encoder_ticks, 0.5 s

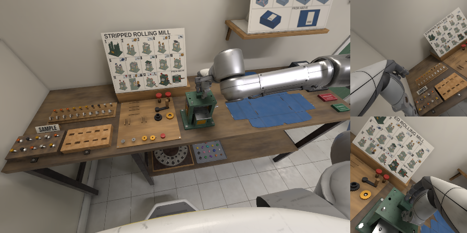R joints 71 71 -80 138 41 -75 90, 570 -202 185, 3 -2 -100, 100 3 3, 28, tips 15 28 134, 26 73 136, 7 73 135, -11 44 71. L joints -2 90 48 122 95 -97 32, 435 517 445, 0 0 -100, -100 0 0, 104, tips 9 10 133, 25 -112 135, 6 -113 135, -11 -113 131. Torso joints 714. Base. Head -9 51. Camera 129 -11 599, 61 -10 -78, -16 -99 0
2859,2859,1135,3619,2510,1192,3075,28,15,28,134,26,73,136,7,73,135,-11,44,71,2020,3074,2595,3435,3130,944,2410,104,9,10,133,25,-112,135,6,-113,135,-11,-113,131,714,0,0,2048,1945,2632

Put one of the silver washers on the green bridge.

2869,2864,1142,3623,2526,1189,3071,28,15,28,134,26,72,136,7,73,135,-11,44,72,2020,3074,2595,3435,3130,944,2410,104,9,10,133,25,-112,135,6,-113,135,-11,-113,131,714,0,0,2048,1945,2632
